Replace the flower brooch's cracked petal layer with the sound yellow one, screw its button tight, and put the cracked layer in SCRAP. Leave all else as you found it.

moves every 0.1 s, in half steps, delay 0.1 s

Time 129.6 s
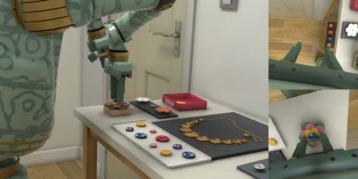C513 R488587576500600500444500583038e515499517 L476573633527595517532507406064e399506657

R500500500500392500500
R498500499498394499500
R499500497500400500500
R500500500500434500500
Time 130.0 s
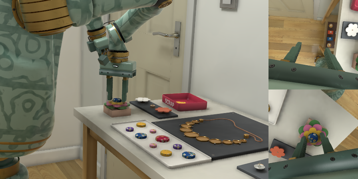C513 R488587576500600500401500511038e513497518 L476573633527595517532507406064e399506657

R500498500500474500500
hold
hold
R500500500500512500485
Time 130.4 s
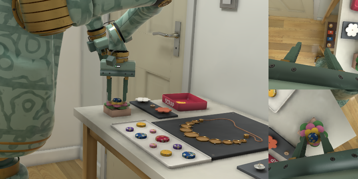C513 R488587576500600500400500500038e513497518 L476573633527595517532507406064e399506657

R500500500500526500500
R498500499500540500493
R498500499500552500500
R498500499500574500500
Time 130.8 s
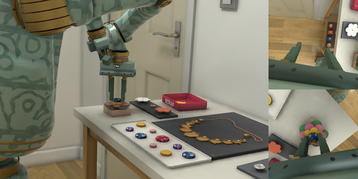C513 R488587576500600500402500521027e513497518 L476573633527595517532507406064e399506657

R498500499500596500500
R498500499500606500500
R498500499500608500500e509518492
R498500499500608500500
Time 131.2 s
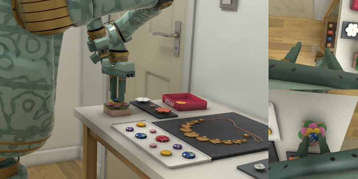C513 R488587576500600499437501578027e514498517 L476573633527595517532507406064e399506657

R496500499502608501500
R496500499502608501500
R496500499500608500500
R496500499499608502500
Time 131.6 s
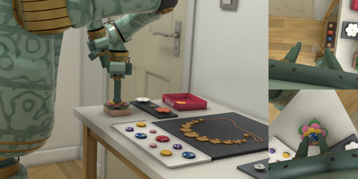C513 R488587576501600500509500600027e515501516 L476573633527595517532507406064e399506657

R496500499501608503500
R496500499502608501500
R496500499500608500500
R498500499499608502500
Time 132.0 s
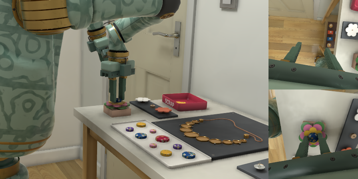C513 R488587576501600500576499565027e516504515 L476573633527595517532507406064e399506657

R498500499499608502500
R498500499500608500500
R496500501500608500500
R498500499502608501500
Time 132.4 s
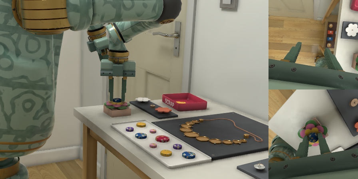C513 R488587576501600499600499493027e517507514 L476573633527595517532507406064e399506657

R498500499502608501500
R498500499500608500500
R498500499500608500500
R498500499500610500500
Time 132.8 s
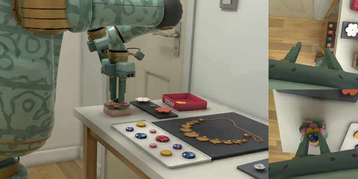C513 R488587576501600499566499425027e518511513 L476573633527595517532507406064e399506657

R498500499502608501500
R498500499500608500500
R498500499500608500500e500534494
R498500499500608500500
